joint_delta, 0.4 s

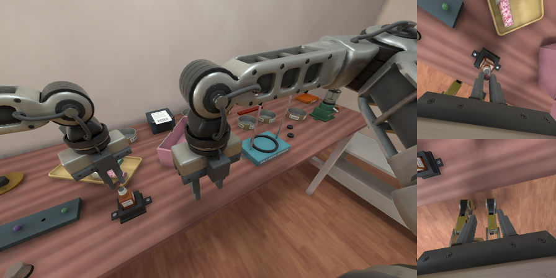R joints 109 35 -95 128 -74 85 -98, 300 -90 172, 0 0 -100, 18 -98 0, 43. L joints 107 34 -106 106 -78 80 -83, 419 112 133, 0 0 -100, 47 -88 0, 12. Torso joints 363. Base. Camera 121 -29 449, 74 -26 -62, -33 -94 0

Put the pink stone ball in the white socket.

L493498497501493493503497 B500500500
